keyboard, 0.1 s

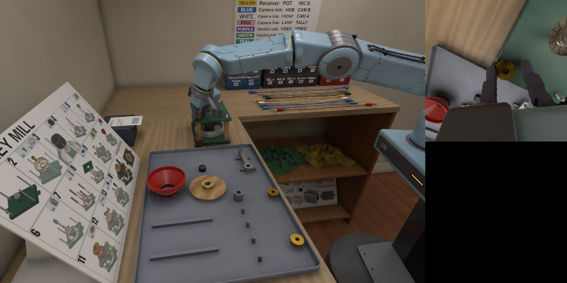R -55 333 743, -26 94 24, 67 0 74, 34. Camera 451, 0 50 86, 100 0 0

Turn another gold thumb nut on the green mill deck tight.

> a1 z2
